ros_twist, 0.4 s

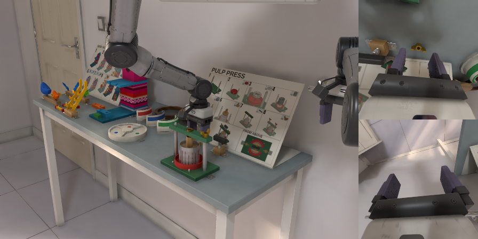R 157 -248 248, -1 -4 -100, 54 84 -4, 94. L 423 208 58, 0 0 -100, 48 88 0, 53. Base. Camera -732 -133 549, 88 32 -34, 34 -94 0

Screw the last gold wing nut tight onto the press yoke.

right_twist: {linear: {x: 0.000, y: 0.000, z: 0.000}, angular: {x: 0.00, y: 0.00, z: 0.00}}
right_gripper: {position: 0.094}
left_twist: {linear: {x: 0.002, y: 0.001, z: -0.073}, angular: {x: 0.00, y: 0.00, z: -0.03}}
left_gripper: {position: 0.053}
cmd_vel: {linear: {x: 0.000, y: 0.000}, angular: {z: 0.000}}
